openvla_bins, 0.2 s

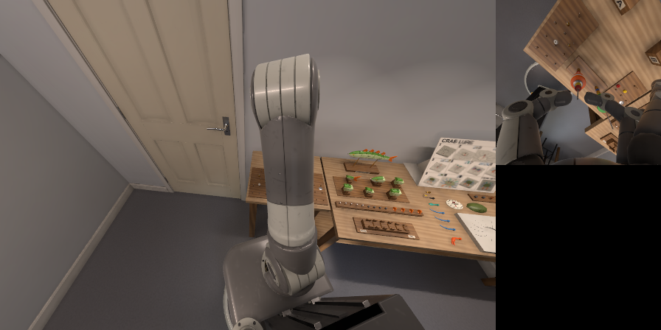R 188 22 857, -1 64 77, 81 -44 38, 20, tips 0 -23 158, 30 124 157, 0 20 160, -30 122 159. Camera 871, 0 -64 -77

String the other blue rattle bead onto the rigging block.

128 124 123 128 128 128 25 128 130 127 128 127 130 128 125 126 128 126 130
